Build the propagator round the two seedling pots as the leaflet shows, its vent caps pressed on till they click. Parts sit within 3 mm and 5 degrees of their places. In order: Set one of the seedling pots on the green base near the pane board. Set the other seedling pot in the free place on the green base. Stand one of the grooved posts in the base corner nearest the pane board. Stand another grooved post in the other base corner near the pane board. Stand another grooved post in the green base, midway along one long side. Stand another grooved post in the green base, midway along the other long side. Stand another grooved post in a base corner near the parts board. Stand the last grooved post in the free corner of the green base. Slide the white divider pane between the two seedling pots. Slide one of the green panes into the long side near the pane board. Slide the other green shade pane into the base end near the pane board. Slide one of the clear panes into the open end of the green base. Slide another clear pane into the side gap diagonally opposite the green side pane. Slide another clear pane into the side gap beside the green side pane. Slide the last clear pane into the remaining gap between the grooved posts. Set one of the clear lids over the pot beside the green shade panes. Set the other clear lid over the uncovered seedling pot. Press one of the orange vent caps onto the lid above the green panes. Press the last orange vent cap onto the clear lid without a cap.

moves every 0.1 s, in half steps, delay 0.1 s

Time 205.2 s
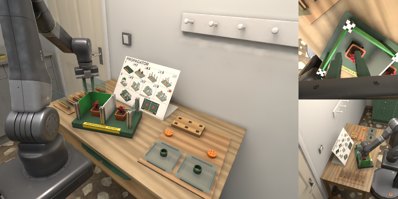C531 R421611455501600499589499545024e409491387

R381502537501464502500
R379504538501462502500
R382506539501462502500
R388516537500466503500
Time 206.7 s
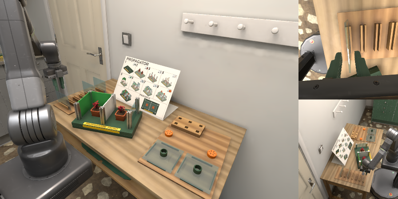C531 R376620470500600500558500581024e389498403

hold
R502498499
hold
R502502499
R506518498
R510536497
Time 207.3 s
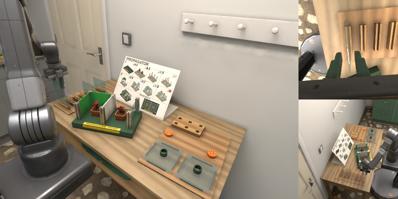C531 R376620470500600500558500581024e389498403

R508552497
R506560498
R505554496
R503540498
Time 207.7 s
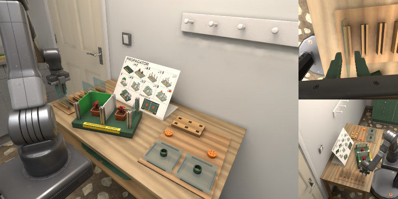C531 R377631470500600500558500581024e387502410

R500520497
R500506497
hold
R502498499500498500476
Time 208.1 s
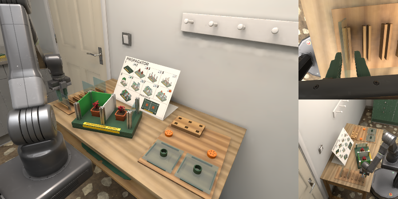C531 R377636470500600500558500581024e385504413

hold
R502498499500500500500
hold
hold
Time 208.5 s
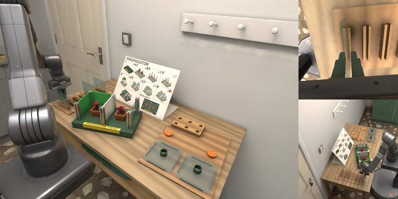C531 R378636470500600500558500582004e385504413

hold
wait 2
R502474499
R502448499
R502424499
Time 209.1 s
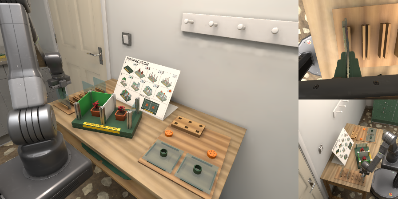C531 R378633470500600500558500582003e386504412

R503410498
R508402494
R513404491500498500500
R513420491
